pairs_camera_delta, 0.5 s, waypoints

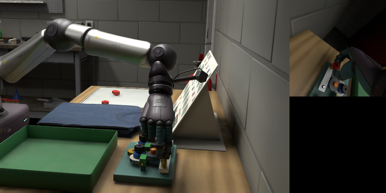R 47 130 850, -1 97 25, -11 24 -96, 24, tips 15 27 124, 24 66 125, 7 66 125, -10 41 58, -21 40 52. Base. Camera 412, 2 -97 -24

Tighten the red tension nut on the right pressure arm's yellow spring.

position x=+0 y=+0 z=+1 rotation rx=-0.5 ry=+14.0 rz=+3.9 grip=-15 thumb thumb_x=+3 thumb_y=+12 thumb_z=-3 index index_x=-1 index_y=-5 index_z=-1 middle middle_x=+0 middle_y=-6 middle_z=-2 ring ring_x=+0 ring_y=+2 ring_z=-2 little little_x=+0 little_y=+1 little_z=-2 | base forward=+0 left=+0 turn_left=+0.0
